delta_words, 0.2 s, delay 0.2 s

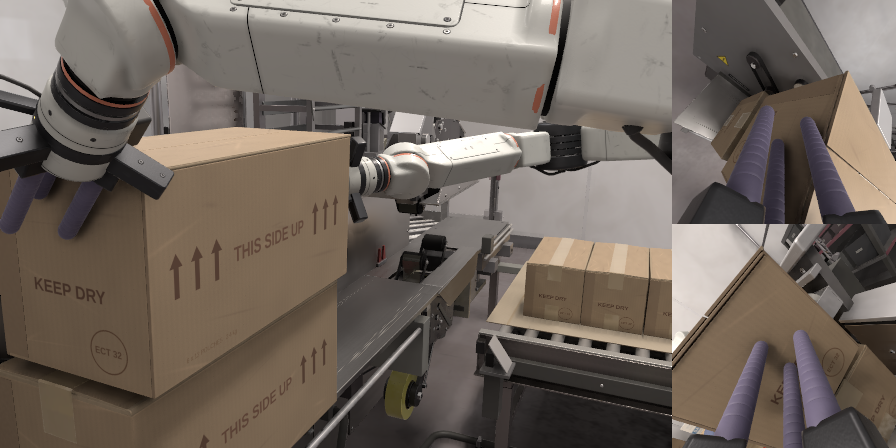R -76 166 976, -83 2 -56, -56 3 83, 37. L -268 117 543, -56 67 48, -26 -70 67, 38. Camera 513, 0 23 97, 100 0 0

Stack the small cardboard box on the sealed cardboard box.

R left 1 down 7 near 14 ccw 1 tipleft 1 open 4 L right 2 down 9 away 9 tipaway 1 cw 2 open 3
